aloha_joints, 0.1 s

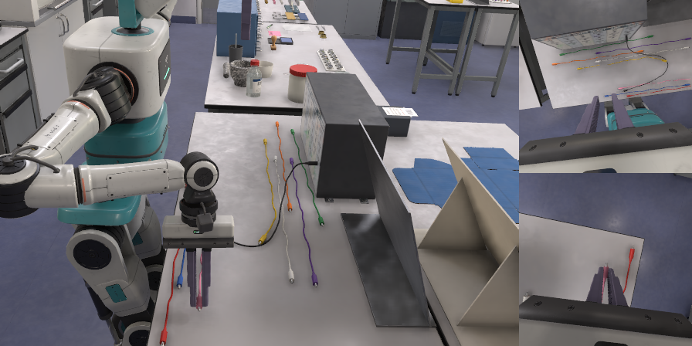R joints 110 109 -115 127 -110 92 -73, 267 -510 907, 2 -20 -98, -100 -5 -1, 11. L joints 153 29 -112 93 143 -101 58, 347 135 1268, 0 0 -100, 0 -100 0, 30. Torso joints 382. Base. Camera 323 -1235 1593, 6 87 -48, 100 -3 5
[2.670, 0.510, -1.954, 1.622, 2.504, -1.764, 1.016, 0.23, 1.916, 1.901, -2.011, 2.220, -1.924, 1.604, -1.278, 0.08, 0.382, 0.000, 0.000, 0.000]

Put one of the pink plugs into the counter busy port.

[2.669, 0.510, -1.954, 1.622, 2.504, -1.764, 1.016, 0.23, 1.943, 1.805, -1.910, 2.287, -1.816, 1.706, -1.290, 0.00, 0.382, 0.000, 0.000, 0.000]
